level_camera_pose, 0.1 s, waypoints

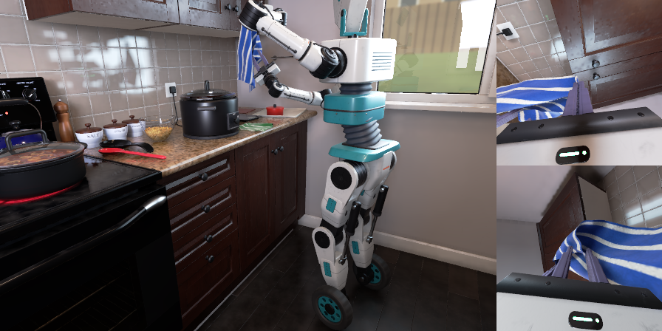R 45 -49 1754, -35 -66 67, -81 57 15, 33. L 10 -212 1728, -53 -9 84, 12 -99 -3, 2. Base. Camera 1226, -1 31 95, 100 3 0
R511488689465434567419557515033 L503447682447491584512401497002 B500500500

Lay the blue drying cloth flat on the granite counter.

R511488689465434566419557515050 L503447682447491584512401497000
